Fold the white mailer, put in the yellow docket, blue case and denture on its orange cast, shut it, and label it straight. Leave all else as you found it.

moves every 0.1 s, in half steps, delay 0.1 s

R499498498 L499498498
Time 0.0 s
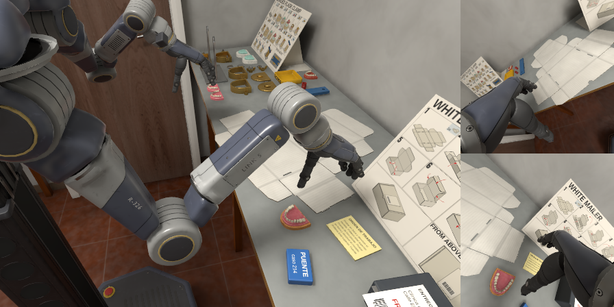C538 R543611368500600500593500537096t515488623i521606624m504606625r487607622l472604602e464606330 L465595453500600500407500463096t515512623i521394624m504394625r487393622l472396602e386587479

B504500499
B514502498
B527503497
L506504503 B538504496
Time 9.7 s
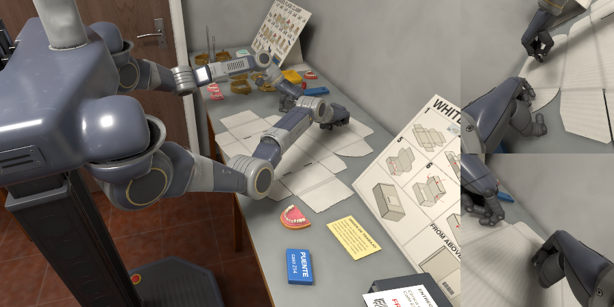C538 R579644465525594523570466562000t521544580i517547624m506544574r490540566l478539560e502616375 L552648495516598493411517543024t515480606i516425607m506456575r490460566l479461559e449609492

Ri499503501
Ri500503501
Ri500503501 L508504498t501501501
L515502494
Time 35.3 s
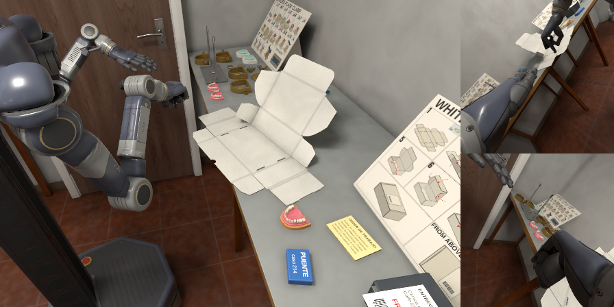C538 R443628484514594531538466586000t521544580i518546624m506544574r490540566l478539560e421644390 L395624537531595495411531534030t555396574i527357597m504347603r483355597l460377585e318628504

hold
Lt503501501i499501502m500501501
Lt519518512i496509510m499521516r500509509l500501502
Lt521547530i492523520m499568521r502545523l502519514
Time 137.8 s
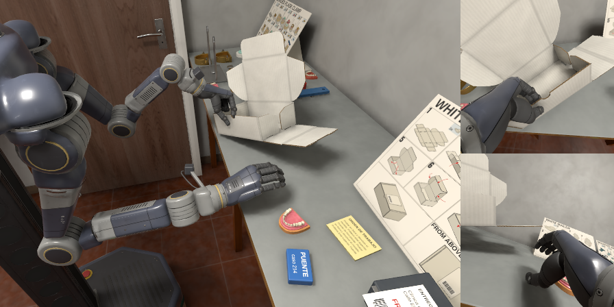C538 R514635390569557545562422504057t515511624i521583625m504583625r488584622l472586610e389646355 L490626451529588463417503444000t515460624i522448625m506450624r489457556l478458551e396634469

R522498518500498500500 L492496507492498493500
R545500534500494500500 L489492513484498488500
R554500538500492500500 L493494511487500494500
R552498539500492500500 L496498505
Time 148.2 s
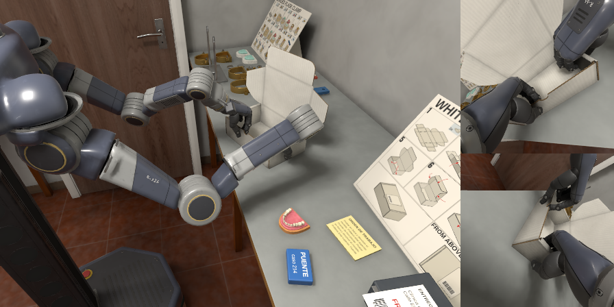C538 R532642425529594518449500586008t514539622i521562624m504563624r488564621l473564610e471620361 L499635446504600502416504445000t512460623i521448624m506449625r489457556l478458551e413620464

hold
Rt500495500m500501500r500500499l500504500
Rt501493501r500499500
Rt501493502i500500501m500500501r500500501
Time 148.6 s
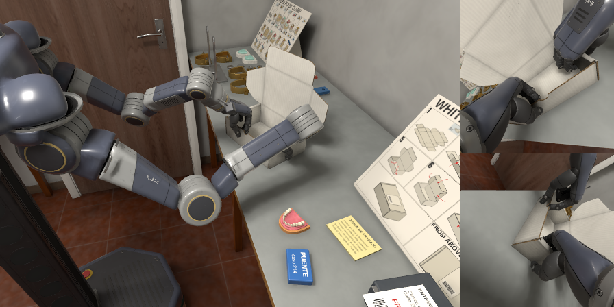C538 R532642424530594518449500586016t514534622i521565624m504566624r488566621l473568610e471620361 L499635446504600502416504445000t512460623i521448624m506449625r489457556l478458551e413620464

Ri500501501 Lt500465480
Rt500497501
R497494502
R498468501
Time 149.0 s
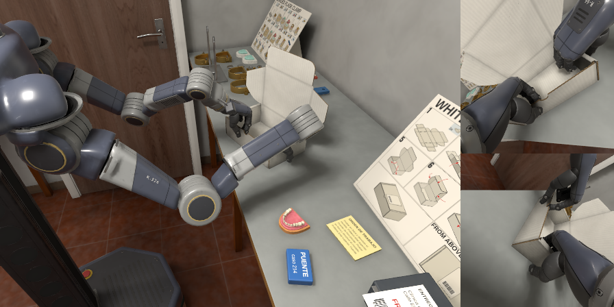C538 R532642425529594518449500586023t515528624i521566625m504566625r488567622l473569610e471620361 L499635446504600502416504445000t512460623i521448624m506449625r489457556l478458551e413620464

R498440501
R496426500
R498430501498500501500
R508446498493498508500
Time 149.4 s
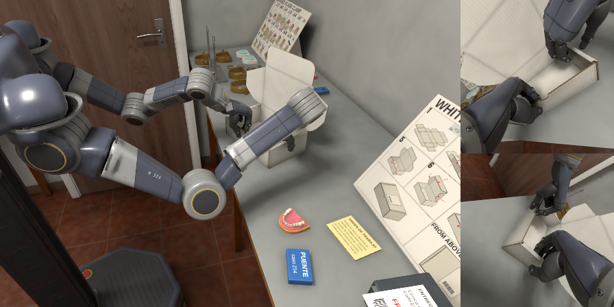C538 R532629424530594518449500586023t515528624i521566625m504566625r488567622l473569610e474616362 L499635446504600502416504445000t512460623i521448624m506449625r489457556l478458551e413620464

R517466497489496518500
R521478497486494524500
R520484495485494522500
R512490498491496512500
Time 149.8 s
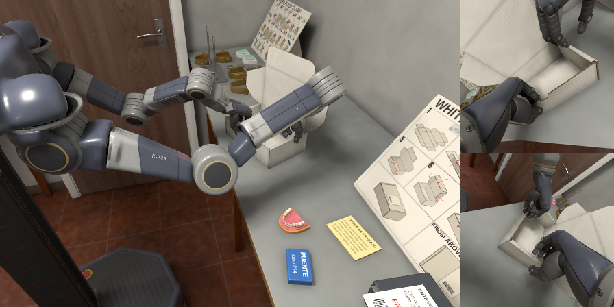C538 R536622424516598510446500584023t515528624i521566625m504566625r488567622l473569610e481602367 L499635446504600502416504445000t512460623i521449624m506449625r489457556l478458551e413620464

R502496499498500504500
Lt501464480i499513494
hold
Li499512495
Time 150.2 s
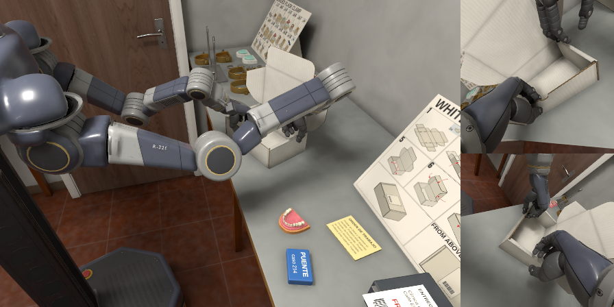C538 R537622423512599508445500584023t515528624i521566625m504566625r488567622l473569610e483595369 L499635446504600502417504445000t513460624i523449624m506449625r489457556l478458551e413620464

R496512500500498500500 Li498510495
R495522499 Li497509496
R496524500 Lt501464480i497508496
R497518499 Lt500472487i498506498m499517490
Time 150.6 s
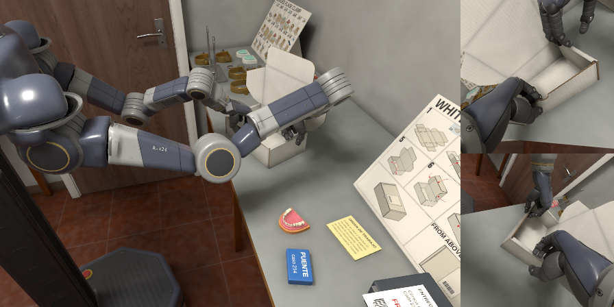C538 R536625423512599508445500583023t515528624i521566625m504566625r488567622l473569610e483596369 L499635446504600502417504445000t513460623i524448624m506449625r489457556l478458551e413620464

R499520498 L498502501t500490497i500503499m500506497
R501526497i500502501 L498498501t500501500i501500500m500500499
R501532497i500503501 Lt500502500i501499500m500499500
R501536495 Lt499503499i500498499m499498499
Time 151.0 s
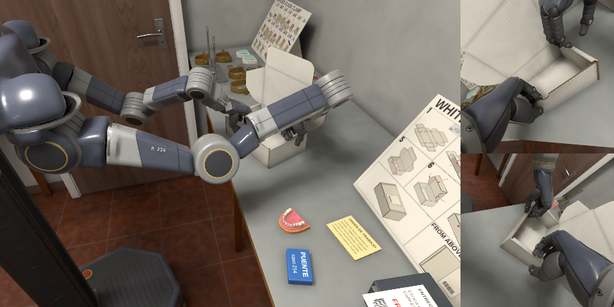C538 R536625423512599510444498583022t515528624i521563624m504566625r488567622l473569610e482597369 L499634446504600502417504445001t513462624i525446625m506446626r489457556l478458551e413620464

R501536495i500505502 Lt499504499i500497499m500497499
Ri500507503 L502496499t500504500i500496499m500495499r500501502l500501502
Ri500508503 L503468501t501511501i499486501m500486500r501503504l500501503
Ri501511504 L503436501t502505501i499493501m500493501r500502506l501502505
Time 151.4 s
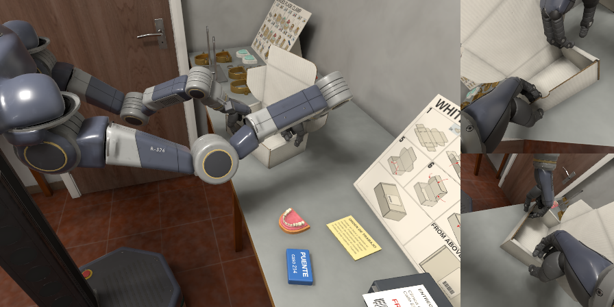C538 R536626423512599510444498583020t515528624i520560623m504566625r488567622l473569610e482597369 L499633446503600502417504445009t513466623i525442624m506441624r490458557l478459552e413620464

Ri501513504 L507416505502500496500t501511501i499489501m500489501r500500504l501501503e527456507
Ri501514504 L512412509507500492500t501504500i500497500m501497500r500500503l501502503
Ri501515504 L519410517510500485500t501507500i500493500m501494500r500500502l501501503
Ri501514504 L525406520512500481500t501502500i500498500m500498500r500500502
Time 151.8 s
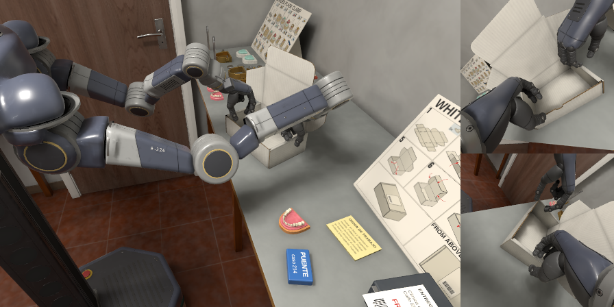C538 R536625423512599510444498583022t515527624i521564624m504566625r488567622l473569610e482597369 L501613448510599506417512446031t515476624i524430625m507430625r490460563l479461557e420610465

L527406524513500479500t500505500i500496500m500496500r500500502l500500502
Ri502513504 L527406524515498478500i500497500m500497500r500500502
L528406525515498478500t500503500m500497500
Ri502513503 L530408524515500478500t500503500i500497500m500497500
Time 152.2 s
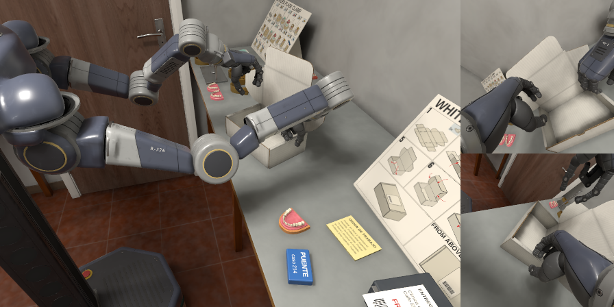C538 R536625423512599511445498583023t515527624i521565625m504566625r488567622l473569610e482597369 L507594453524596516420529447040t515480624i524426625m506426625r490459565l478461559e423603466

L533410525515500478500e513452511
Ri502514502 L538414526513500479500t500502500e511450512
L556430533510500485500
L575450535506500490500
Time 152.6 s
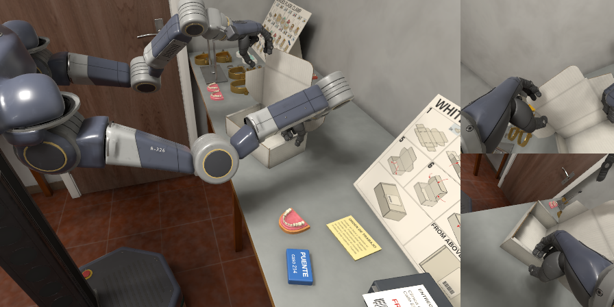C538 R536625423512599511445498583023t515527624i521565625m504566625r488567622l473569610e483597369 L517573460539588526427547451045t515483624i524423625m506424625r490459566l478461559e427589468

Ri501514503 L589468534503500494500
L590484532
L558494520
hold
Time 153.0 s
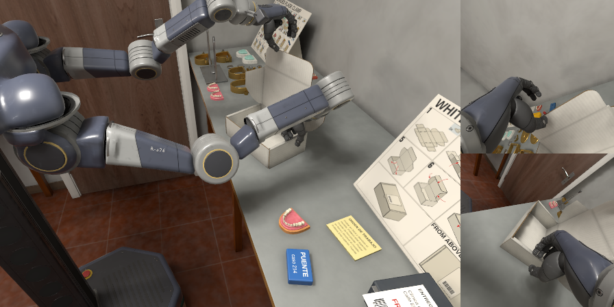C538 R536625423511599511445497583023t515527624i521566626m504566625r488567622l473569610e483597369 L533568466541587528428549452045t515483624i524423625m506423625r490459566l478461559e429577462

Ri502514502
hold
hold
hold
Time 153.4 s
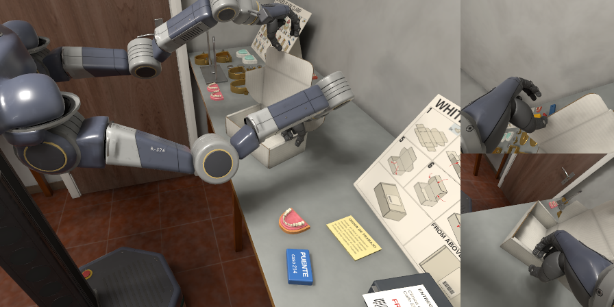C538 R536625423511599511445497583023t515527624i521566626m504566625r488567622l473569610e483597369 L534568466541587528428550452045t515483624i524423625m506423625r490459566l478461559e429577462

L504504502
Ri502515502 L505506504
L504504502
hold
hold
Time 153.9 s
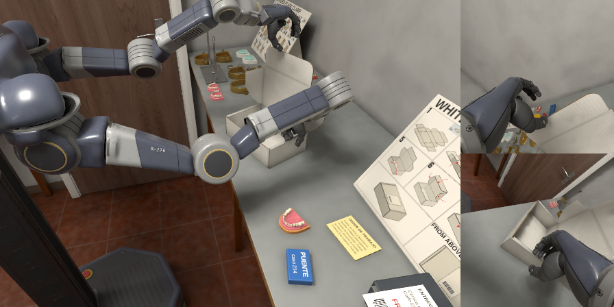C538 R536625423511599511445497583023t515527624i521566625m504566625r488567622l473569610e483597369 L534568467541587528428550452045t515483624i524423625m506423625r490459566l478461559e429577462

hold
L501516502t500497500i499501500m500502500
L500532500t501488499i499505500m500506499r500500499l501500499
Ri501514502 L500540500t500495500i500505500m500505500r500500501l501500500
L500540500t500497500i500504500m500505500r500500501
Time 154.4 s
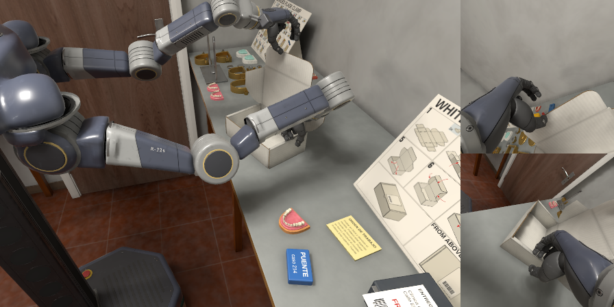C538 R536625423511599511445497583023t515527624i521566625m504566625r488567622l473569610e483597369 L534571466542587528428550452039t515479624i523425625m506426625r490459566l479461559e429580463

L500540500t500498500i500504500m500504500l500500501
L498536501i500504500m500505500
L499522503t500497500i500504500m500505500
L501508502500500500500t500497500i500504500m500505500
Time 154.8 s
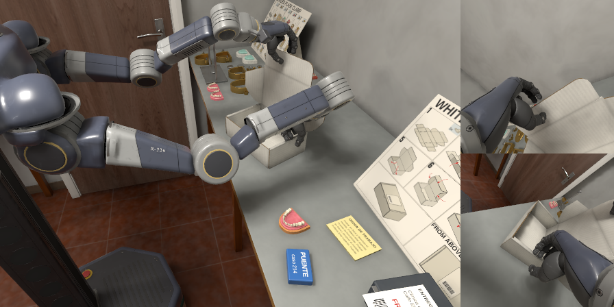C538 R536625423511599511445497583023t515527624i521566625m504566625r488567622l473569610e483597369 L534580466542587528428550452027t515474624i524432625m506433625r490459566l479461560e428586464

Li500504500m500505500
L501502502t500497500i500504500m500505500
Lt500497500i500504500m500505500
Lt500496500i500504500m500505500
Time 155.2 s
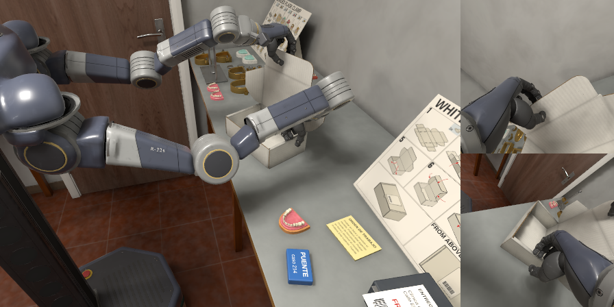C538 R536625423511599511445497583023t515527624i521566625m504566625r488567622l473569610e483597369 L534580466542587528428550452019t515471624i524437625m506439625r490459566l479461560e428587464

Lt500496500i500505500m500505500
Ri502514502 Lt500496500i500505500m500505500
Lt500496500i500505500m500505500
Ri502514503 Lt499495500i500505500m500505500
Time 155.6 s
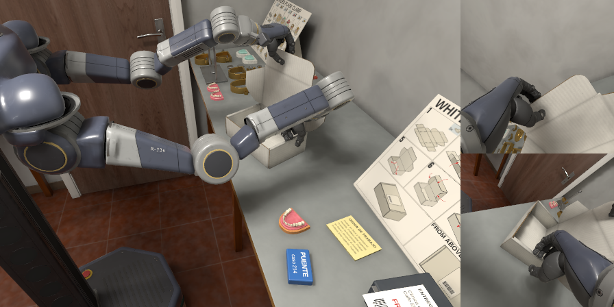C538 R536625423511599511445497583023t515527624i521566625m504566625r488567622l473569610e483597369 L534580466542587528428550452010t516468624i524442625m506445625r490459566l479461560e428587464

Ri502514503 Lt499495500i500505500m500503500
Lt500498500i500504500
Lt502483494i498507497m499508496r500500498l500500498
Lt504469485i496514493m498514491r500500497
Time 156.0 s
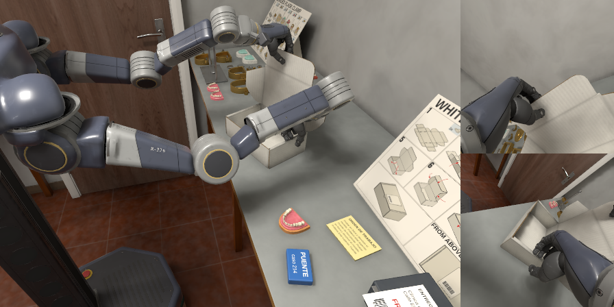C538 R536625423511599511445497583023t515527624i521566625m504566625r488567622l473569610e483597369 L534580466542587528428550452004t515466625i524446626m507448626r490459566l479461560e428586464

Lt505461478i496518490m498518488r500500497l501500497
Lt505463479i497515492r500500497
Lt505463480i498516492m497519488r500500497l501499497
Lr500500497
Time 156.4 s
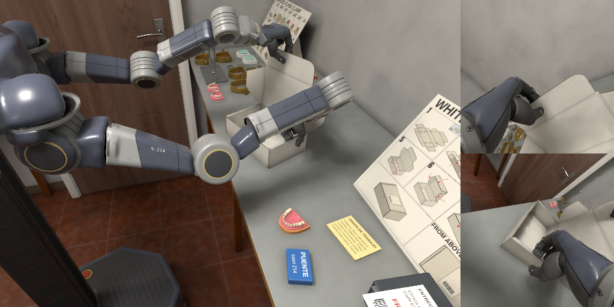C538 R536625423511599511445497583023t515527624i521566625m504566625r488567622l473569610e483597369 L534581466541587527428549452000t515462623i521449624m506449625r490460562l479461556e428587464

Lr500500497l500500498
Lr500500497l500500498
hold
L500498500r500499498l500499498
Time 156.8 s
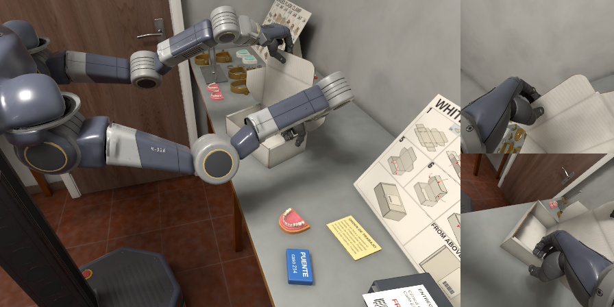C538 R536625423511599511445497583023t515527624i521566625m504566625r488567622l473569610e483597369 L534581466541587527428549452000t515462624i523449624m506450625r490460559l479460553e428586464

L489500493503500494500
Ri501514503 L475504484507500489500
L468508481509500488500i496515493m498520487r500499498l500499499
L470510480508500486500
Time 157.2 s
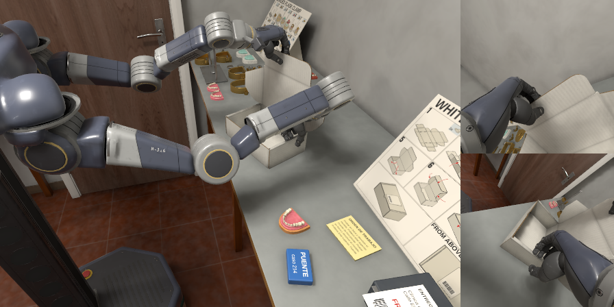C538 R536625423511599511445497583023t515527624i521566625m504566625r488567622l473569610e483597369 L529581463547583531431556454000t515462624i525449624m506450625r490459557l478459552e426593466

L479514487511500482500e483540519
L489518493514500480500i492513493r499499499e481538520
L495522496516500479500e482536517
L499526498516500479500
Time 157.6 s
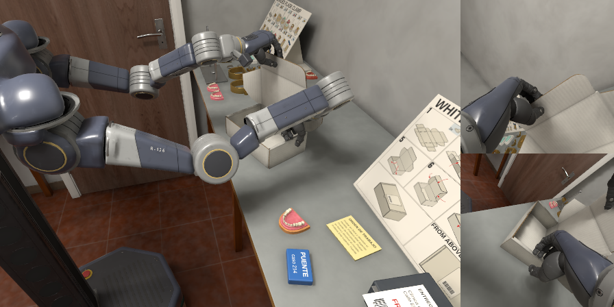C538 R536625423512599511445498583023t515527624i521566626m504566625r488567622l473569610e483597369 L526581461558571539441570460000t516462623i527449624m506450625r490457556l478459551e422601470

L504530502515500478500i493515493
L510534506515500478500
Ri502515502 L512536509514500480500t506466481i495518491m498521486
L510536510514498480500
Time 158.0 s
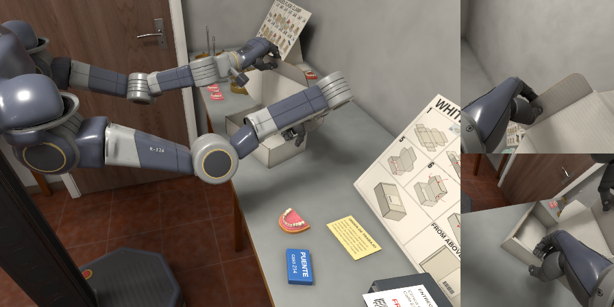C538 R536625423512599511445497583023t515527624i521566626m504566625r488567622l473569610e483597369 L527583461569557545453582468000t514459622i517447625m506448626r490457556l478459551e420606472

Ri503515502 L510540510515498478500t506469483i500520490m498523484
L512542509515500478500
L514546508512500481500
L512546509512500484500t503476489i497514493m498519489
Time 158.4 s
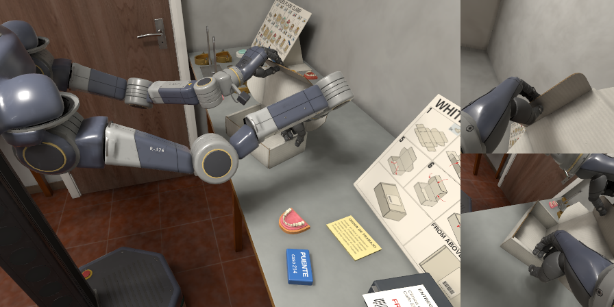C538 R536625423512599511445498583023t515527624i521566625m504566625r488567622l473569610e483597369 L528587462577536552470593479000t515459622i522447625m506448626r490457556l478459551e416611473

L507542505507500492500t501491497i500505498m499507497
L505536504t500500499i501499500m500499500
L504532502t501501499i501497500m500497500
L503530501496500505500t500499499i500499500m501500500
